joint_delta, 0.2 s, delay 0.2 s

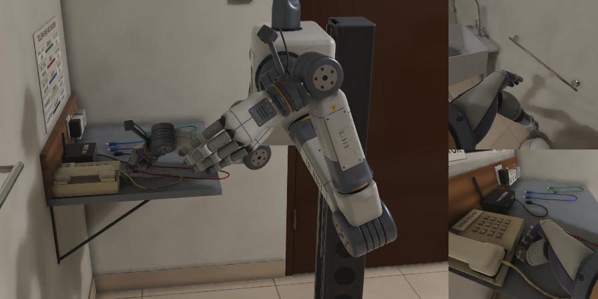R joints 6 10 -28 112 -37 -96 116, 517 -209 806, 58 5 -81, 9 -100 0, 2, tips 16 33 124, 16 56 125, 6 45 63, -10 43 56, -22 42 51. L joints -30 40 105 137 87 -101 75, 242 501 1167, 72 -39 -57, -43 -90 8, 96, tips 15 12 123, 21 -106 124, 4 -106 125, -13 -107 122, -28 -104 102. Torso joints 685. Base. Camera 202 1430 1499, 0 -94 -35, -100 0 -2

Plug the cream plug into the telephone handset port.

R497504501504503504498507t499495500i499506500m500500501r500500500l501500501 B500500500
